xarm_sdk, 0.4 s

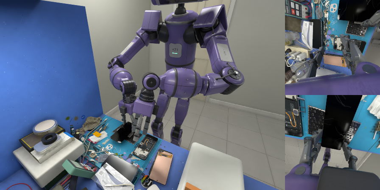R 491 -91 41, 0 0 -100, 0 -100 0, 75. L 606 45 131, 29 -7 -95, -91 -33 -25, 60. Camera 980 297 563, -76 -46 -46, -52 85 0
right.set_servo_cartesian([490.9, -90.8, 40.7, -179.9, -0.1, -0.2])
right.set_gripper_position(496)
left.set_servo_cartesian([606.1, 45.3, 131.1, -165.3, -9.3, -72.5])
left.set_gripper_position(402)

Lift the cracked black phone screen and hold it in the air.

right.set_servo_cartesian([484.5, -102.0, 75.2, -179.9, 0.1, 6.3])
right.set_gripper_position(437)
left.set_servo_cartesian([607.1, -17.2, 113.0, -176.9, -2.2, -71.9])
